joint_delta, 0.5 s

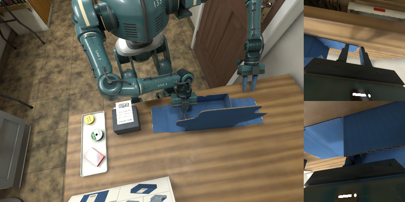R joints 78 0 -101 88 49 -87 108, 474 59 827, 49 -12 -86, 25 97 0, 2. L joints 58 92 -90 108 67 -15 15, 451 436 832, 69 -18 -70, 26 97 0, 32. Torso joints 362. Base. Camera 691 -132 1544, -44 9 -90, 32 94 -6

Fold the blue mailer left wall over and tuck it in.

R480583506595423585578498 L498480484480348553647500 B500500500
